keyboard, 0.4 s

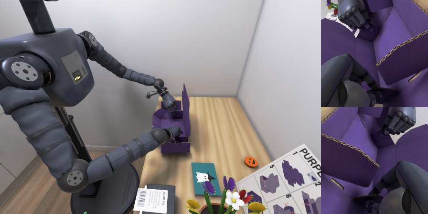R 63 619 566, 49 87 9, 10 -17 98, 0, tips 15 38 123, 17 55 124, 6 45 63, -10 43 56, -22 42 51. L 64 612 794, 50 86 -9, -10 16 98, 0, tips 14 -42 122, 17 -54 123, 7 -45 63, -10 -42 56, -22 -42 51. Base. Camera 660, -2 57 82, 100 4 0

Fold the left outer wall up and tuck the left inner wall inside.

R> a3 r7 z6 thumb 0 -6 1 index -1 6 1 middle 0 -1 4 ring 0 -3 4 little 0 -2 4 L> ring 0 -2 -1
